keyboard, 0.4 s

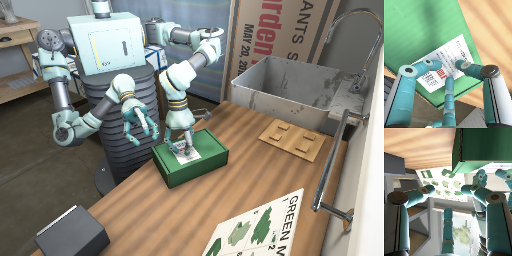R -156 457 563, 45 39 -80, 85 -46 26, 52, tips 0 -34 147, 29 17 147, -29 17 147. L -29 503 555, 9 98 -19, 47 -21 -86, 30, tips 0 23 146, 19 -10 145, -23 -9 146. Base. Camera 1362, 0 60 80, 100 0 0

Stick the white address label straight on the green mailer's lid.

R> a24 r16 s27 z13 thumb 0 -5 0 index 5 3 0 middle -5 2 0 L> a7 r14 w13 index 0 -1 1 middle 3 -2 0
